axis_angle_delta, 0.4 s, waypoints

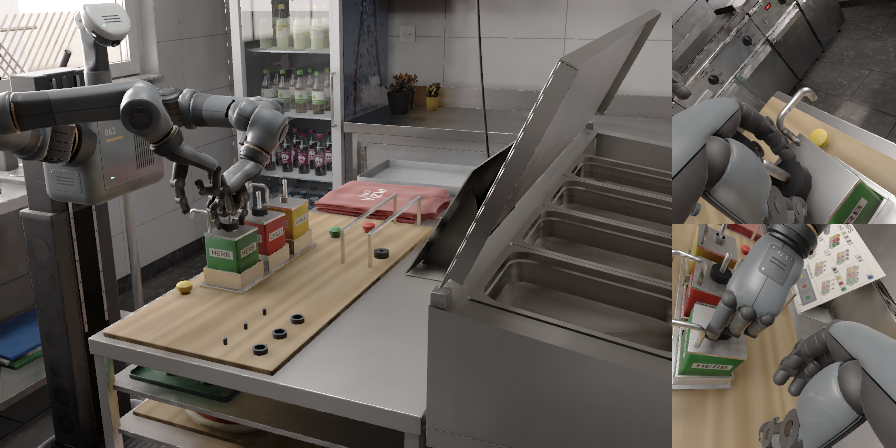R 528 -279 233, -2 -2 -100, 58 81 -3, 36, tips 17 21 124, 26 73 125, 6 73 125, -13 40 66. L 509 -144 156, 0 1 -100, 38 92 0, 19, tips 15 -22 123, 26 -70 125, 6 -45 64, -14 -43 56. Base. Camera 1389 -1451 649, -41 86 -31, 90 43 -2

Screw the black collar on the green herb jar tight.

right position: 0.0 0.0 0.0; gripper: 3.6; thumb: 0.0 0.1 0.0; index: 0.0 0.0 0.0; middle: 0.0 0.0 0.0; ring: 0.0 0.0 0.0
left position: 0.1 0.0 -0.1; rotation: 0.03 0.00 1.00 23.2; gripper: 2.2; thumb: 0.0 0.3 0.0; index: 0.0 -0.3 0.0; middle: 0.0 0.0 0.0; ring: 0.0 0.0 0.0
base: 0.0 0.0 0.0
